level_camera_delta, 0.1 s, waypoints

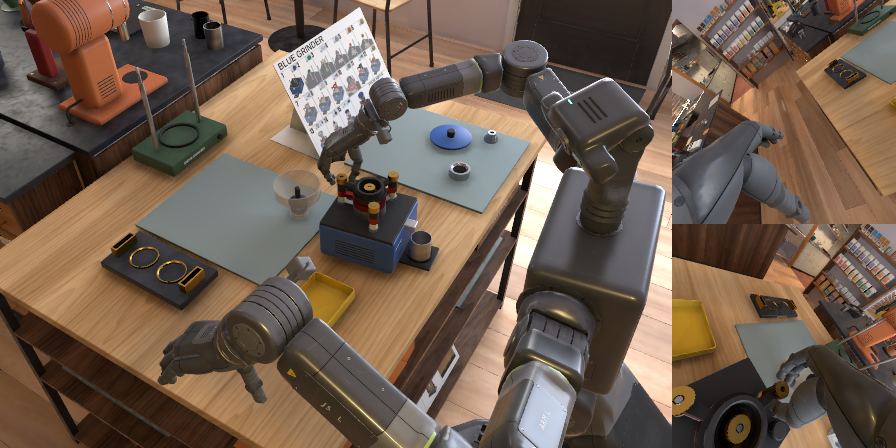R -8 955 1194, 0 100 0, -100 0 -6, 29, tips 15 25 124, 24 69 126, 7 68 125, -10 40 63, -21 40 58. L -169 734 497, 0 100 0, 90 0 -44, 96, tips 15 12 123, 21 -106 124, 4 -106 125, -13 -107 122, -28 -104 102. Base. Camera 1142, -2 68 73, 100 2 0

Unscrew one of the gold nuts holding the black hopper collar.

R499499499500564500501t500499499i501501499m500500500r500500502l500500501 L500501500500500500500 B500500500
